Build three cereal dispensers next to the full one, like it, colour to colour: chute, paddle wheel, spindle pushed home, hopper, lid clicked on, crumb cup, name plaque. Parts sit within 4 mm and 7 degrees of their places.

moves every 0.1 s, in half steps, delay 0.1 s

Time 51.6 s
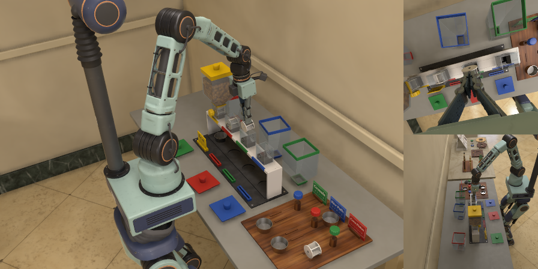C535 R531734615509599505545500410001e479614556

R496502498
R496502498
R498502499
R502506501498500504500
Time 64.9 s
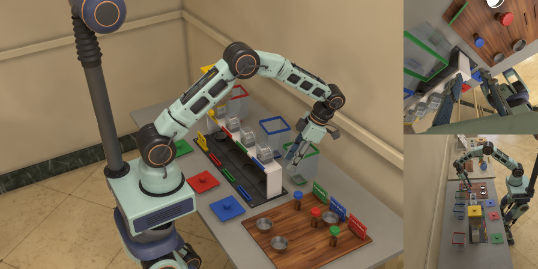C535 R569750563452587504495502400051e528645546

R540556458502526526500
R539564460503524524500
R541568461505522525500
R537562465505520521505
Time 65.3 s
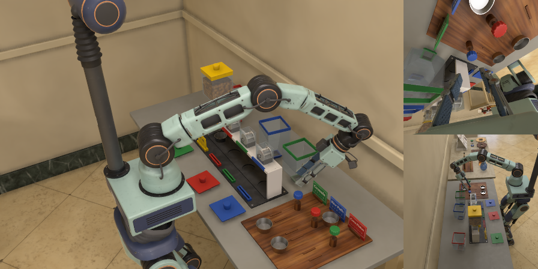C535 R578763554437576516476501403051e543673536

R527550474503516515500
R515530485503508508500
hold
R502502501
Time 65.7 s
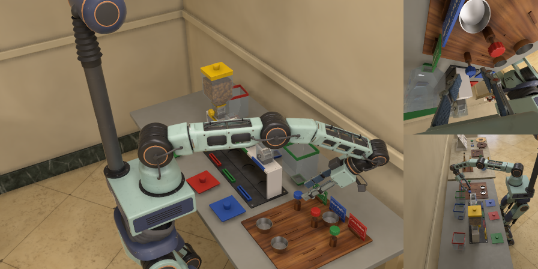C535 R582771550432570523469501405056e546693530

hold
hold
hold
R500500500500502500500
hold
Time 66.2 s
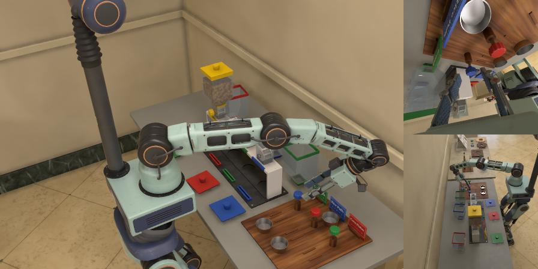C535 R582771550433570523469501405056e546692530

R501500498500500500500
R500500500
R495506502
R486514504
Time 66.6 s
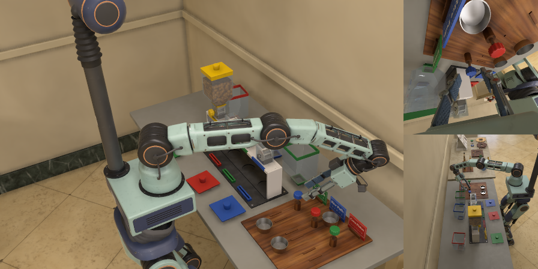C535 R582771550433570523468501405056e546692530

R478520507
R476522508
R478520507
R481520506
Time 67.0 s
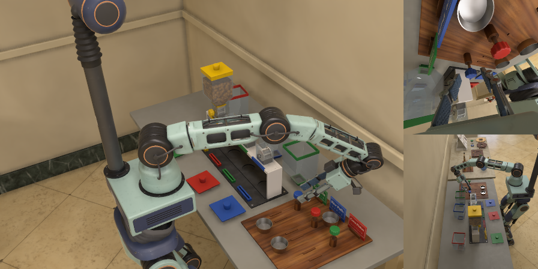C535 R577775551433570523468501405056e546687532

R486514504
hold
hold
hold
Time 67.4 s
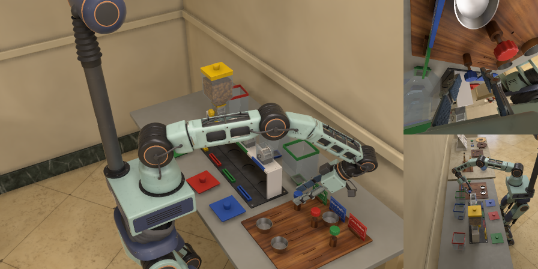C535 R575778552433570523468501405056e545685533

R500500500500500500463
hold
hold
hold
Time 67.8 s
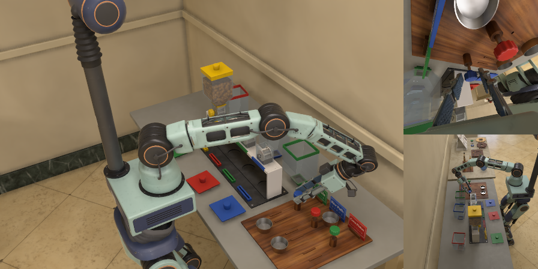C535 R575778552433570523468501405032e545685533

hold
hold
hold
hold
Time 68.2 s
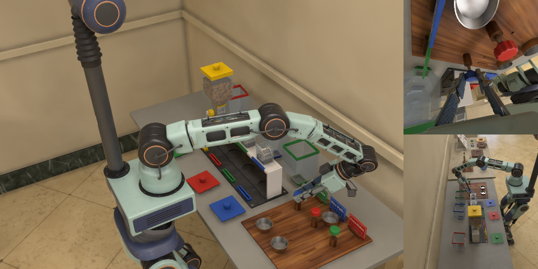C535 R575778552433570523468501405029e545685533

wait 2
R500478500
R500454500
R495442497
R486442493
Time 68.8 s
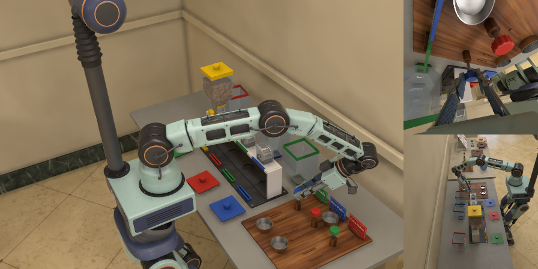C535 R575771552433571523468501405029e544678533

R475450487
R470464484
R481482490
hold
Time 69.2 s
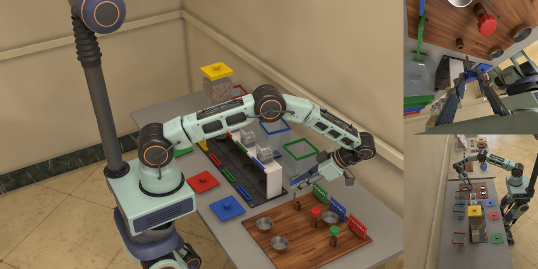C535 R569762549433571523468501405029e541666532

hold
hold
B499500500
B494503500
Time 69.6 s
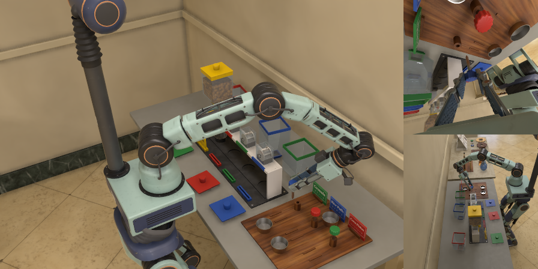C535 R569762549433570523469501405029e541667532

B485509500
B475516500
B466522500
B457527500
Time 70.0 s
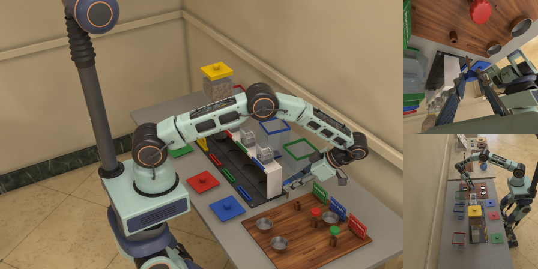C535 R560762550432570523469501405029e530667533

B452531499
B448533499
B446534500
B446534500
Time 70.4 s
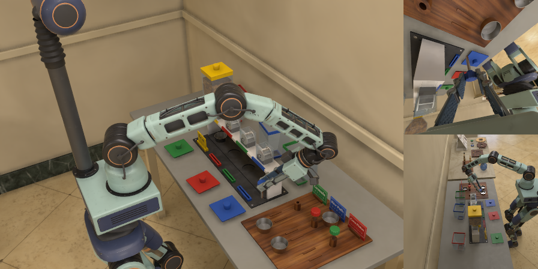C535 R535762552433570523468501405029e503667536

B449532500
B452530500
B459526500
B467521499
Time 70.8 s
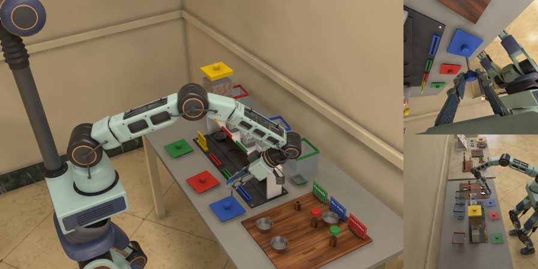C535 R509762555433570523468501405029e478667538

B477514499
B487508500
hold
hold
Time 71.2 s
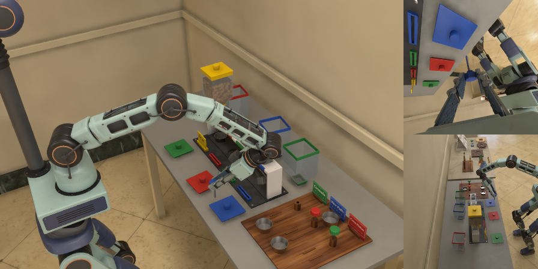C535 R498762556433571523468501405029e470667539

hold
hold
hold
hold
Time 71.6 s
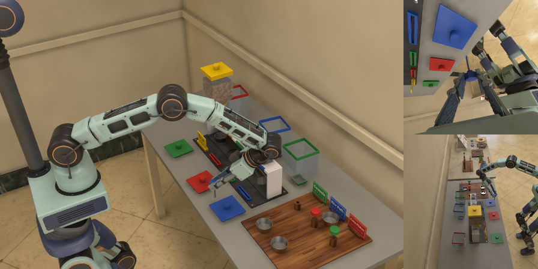C535 R499762556433570523468501405029e471667539

R504500502494500495500
R504498505489500487500
R506496505485498481500
R511496506482496475500
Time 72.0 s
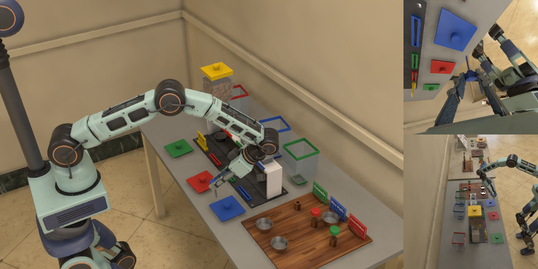C535 R500762557439577518468497405029e468661542

R511496508481496472500
R511496510481496472500
R511496508482494470500
R513496509482492470500
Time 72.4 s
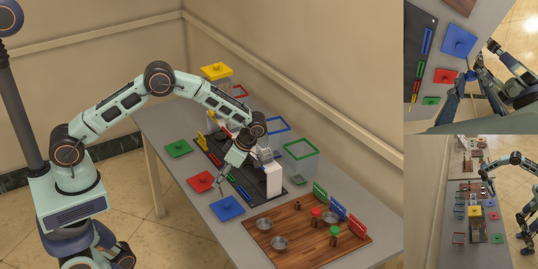C535 R502761559457590504470490405029e460648550

R513494509484490471500
R511496508486490470500
R511496508489488469500
R513494509491486470500
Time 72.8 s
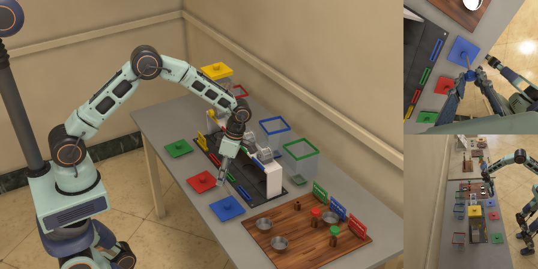C535 R505760560479597491475486404029e451639558

R513494509492484469500
R513494509493484469500
R512494511498484470500
R512494511500484470500
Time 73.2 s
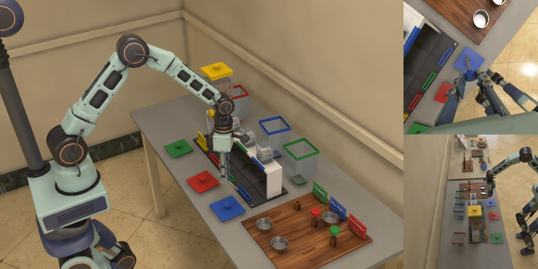C535 R508759563503599486483487402029e441631562

R511494510501482471500
R512494511501480471500
R512494511503480472500
R512494511507480474500
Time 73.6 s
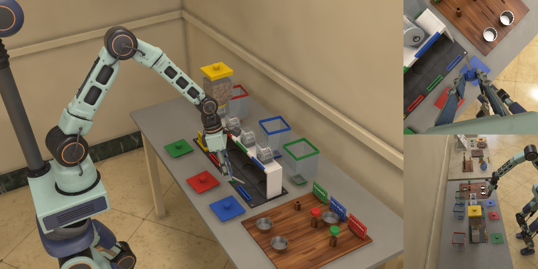C535 R510758565527596490495491401029e433626563

R512496511510478476500
R511494513513478475500
R511494510513478475500
R510494512514478478500
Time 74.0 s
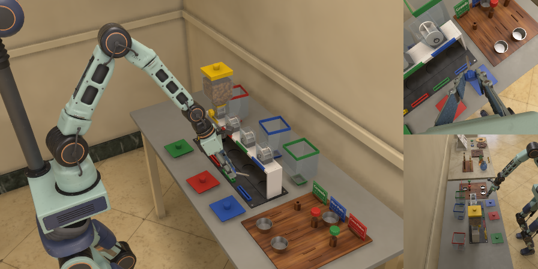C535 R513757567545589503510499401029e432622557

R510496512517476480500
R512494511518476482500
R511494510520476483500
R509496514522476484500
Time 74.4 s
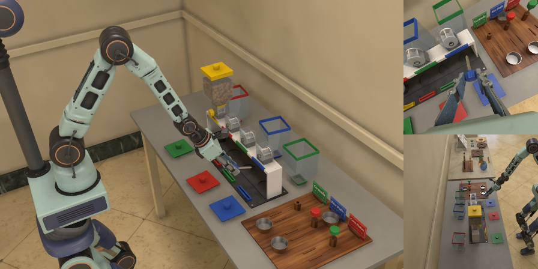C535 R515755570555580523528508404029e437622541

R509494514524478485500
R510496512520480488500
R517500511513486493500
R523504512508494497500
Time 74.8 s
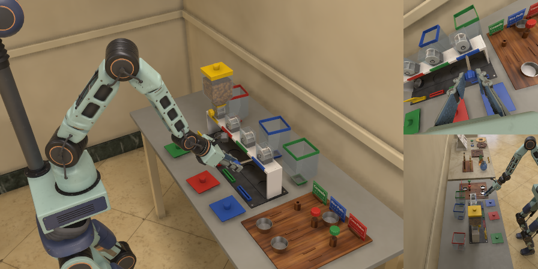C535 R518754572557571541543518411029e443626526

R518504509
hold
hold
hold
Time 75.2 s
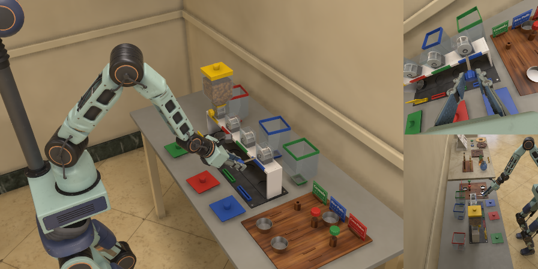C535 R520755574557570543543519412029e445627525

R511500506500498500500
R519498510
R521498511
R518500509
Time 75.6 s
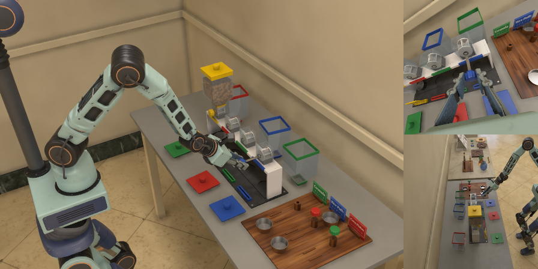C535 R523755575557570544544519412029e446629524

R518500509
R521500511
R525500513
R527500514
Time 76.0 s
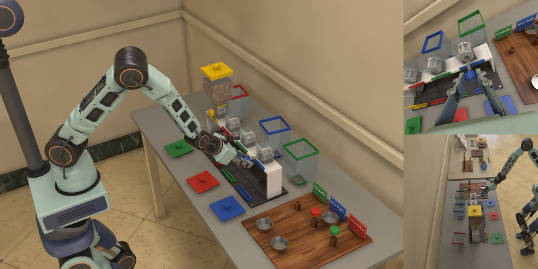C535 R528755578557570544544519412029e448631525

R528500515
R527500514
R523502512
R519500510
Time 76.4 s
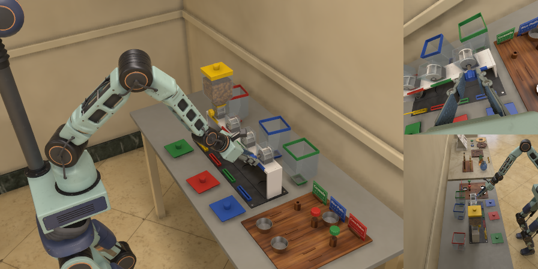C535 R534755581557570544544519412029e451633526

R511496506
R504494502496500498500
R500496500492500494500
R499498502486500493500
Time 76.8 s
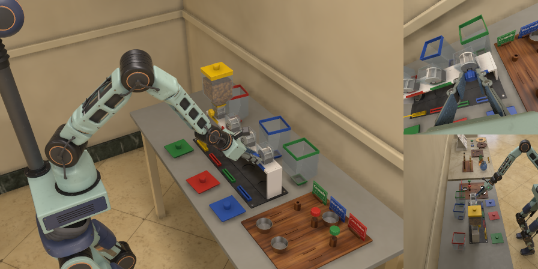C535 R535754582558570542544516412029e451633529

R499498502479500489500
R499498502475500487500
R501498503473502486500
R501498503473502486500
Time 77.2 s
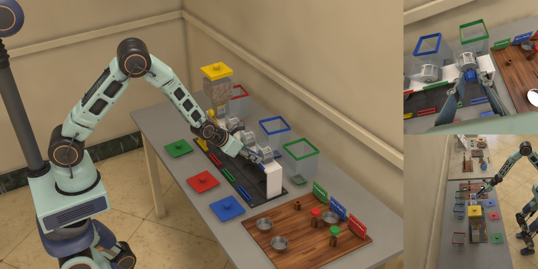C535 R535754582564571530545497411029e446630548

R499500502473500486500
R500500500475500487500
R500500500477502488500
R499500502481502490500
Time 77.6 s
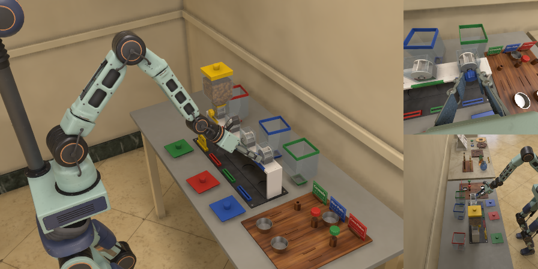C535 R535754582570569516544476413029e439632567

R504504505489500492500
R512510504
hold
hold
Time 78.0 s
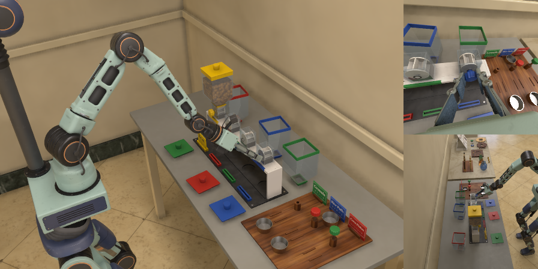C535 R535755583573567513543470415029e437634573

R505506503500500500520
hold
hold
hold
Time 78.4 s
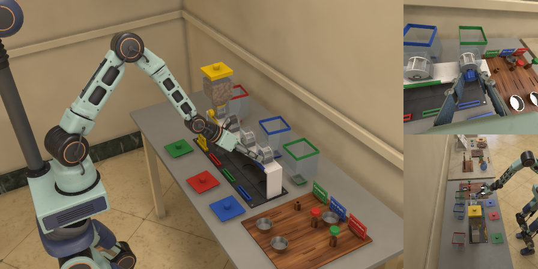C535 R536756583573567513543470415049e438635573

R502502501
R502502501
R500500500
R485486499
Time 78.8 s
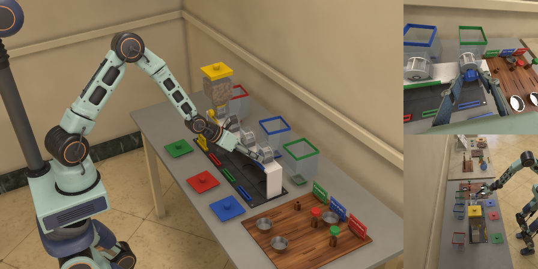C535 R536755583573567513542470415049e437635573

R471468494
R481444490497498496500
R505430487492496494500
R531424480488492494500
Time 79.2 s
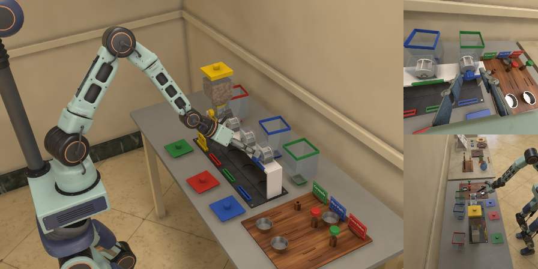C535 R533744581575565513543467416050e430627570

R548424473481488492500
R553444464475486496500
R550466465471484499500
R543490466470484502500
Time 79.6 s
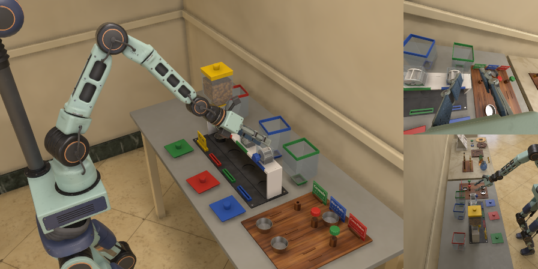C535 R543732574576565509550452428050e429624565

R536506467468482506500
R529518470469482508500
R526522468470484509500
R522528471472484510500
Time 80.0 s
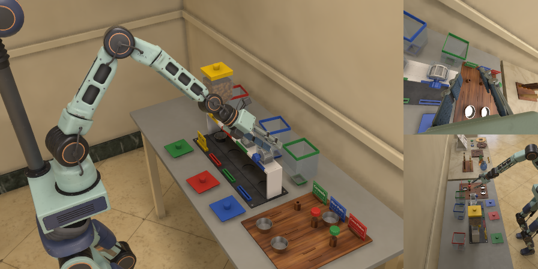C535 R550735567571571503562440449050e436627562

R521530473470482509500
R519530472469482511500
R517530475471482512500
R517530475474482511500
